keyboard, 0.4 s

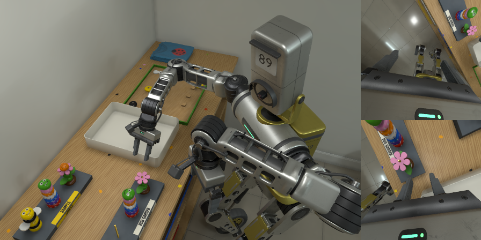R -151 925 777, -21 91 -35, -85 0 53, 43. L 63 669 448, 0 100 0, -33 0 95, 110. Base. Camera 1069, 0 69 73, 100 -1 0

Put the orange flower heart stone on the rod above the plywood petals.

R> a4 f11 w86 i4 q15 l2
